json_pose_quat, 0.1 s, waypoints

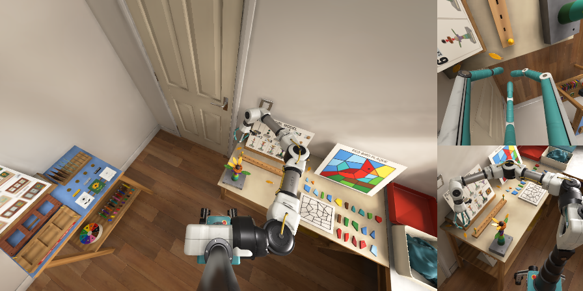R 652 -149 171, -8 19 -98, -32 93 20, 25, tips 0 -24 199, 7 4 197, -21 12 199. Base. Camera 53 -7 1156, 49 1 -87, 2 -100 0
{"arm": {"position": [0.652, -0.149, 0.171], "rotation": [0.024, 0.164, -0.981, -0.098], "gripper": 0.025, "thumb": [0.000, -0.024, 0.199], "index": [0.007, 0.004, 0.197], "middle": [-0.021, 0.012, 0.199]}, "base": [0.000, 0.000, 0.000]}

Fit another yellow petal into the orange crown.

{"arm": {"position": [0.701, -0.160, 0.069], "rotation": [0.053, -0.068, -0.992, -0.094], "gripper": 0.024, "middle": [-0.020, 0.012, 0.199]}}
